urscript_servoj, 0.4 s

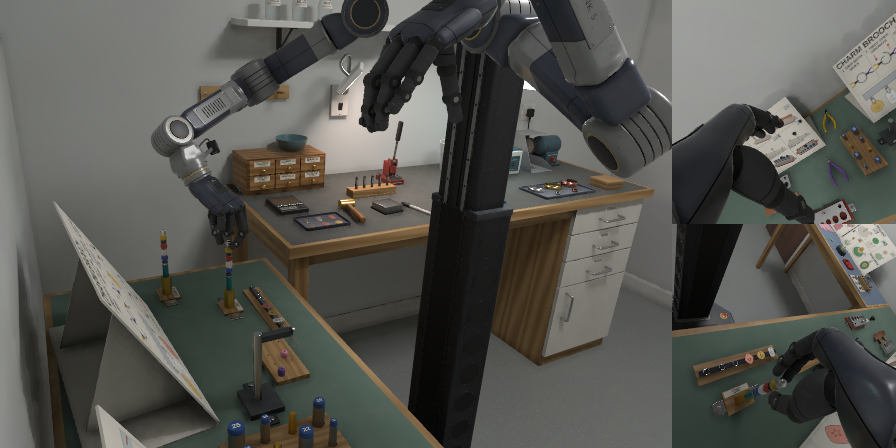R joints 29 56 -90 57 97 -81 -107, 442 -104 162, 0 0 -100, -65 76 0, 18, tips 15 30 125, 23 63 126, 7 63 126, -10 40 66, -21 40 59. L joints 87 68 -44 110 74 -103 6, 383 421 514, 0 0 -100, -100 0 0, 96, tips 15 12 123, 21 -106 124, 4 -106 125, -13 -107 122, -28 -104 102. Torso joints 819. Base. Camera 753 922 617, -45 -82 -36, -88 47 5
servoj([0.5075, 0.9800, -1.5621, 0.9862, 1.7009, -1.4110, -1.8714]) # right
rq_move(208) # right
set_thumb([0.015, 0.030, 0.125]) # right
set_index([0.023, 0.063, 0.126]) # right
set_middle([0.007, 0.063, 0.126]) # right
set_ring([-0.010, 0.040, 0.066]) # right
set_little([-0.021, 0.040, 0.059]) # right
servoj([1.5241, 1.1836, -0.7644, 1.9247, 1.2918, -1.7894, 0.0987]) # left
rq_move(0) # left
set_thumb([0.015, 0.012, 0.123]) # left
set_index([0.021, -0.106, 0.124]) # left
set_middle([0.004, -0.106, 0.125]) # left
set_ring([-0.013, -0.107, 0.122]) # left
set_little([-0.028, -0.104, 0.102]) # left
set_torso([0.819])
set_base([0.000, 0.000, 0.0000])

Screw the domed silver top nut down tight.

servoj([0.1553, 1.0882, -1.6228, 0.7243, 1.6450, -1.7124, -2.5460]) # right
rq_move(219) # right
set_thumb([0.015, 0.034, 0.125]) # right
set_index([0.023, 0.060, 0.126]) # right
set_middle([0.007, 0.060, 0.126]) # right
set_ring([-0.010, 0.039, 0.065]) # right
set_little([-0.021, 0.039, 0.060]) # right
servoj([1.5245, 1.1871, -0.7606, 1.9247, 1.2963, -1.7923, 0.1004]) # left
set_torso([0.817])
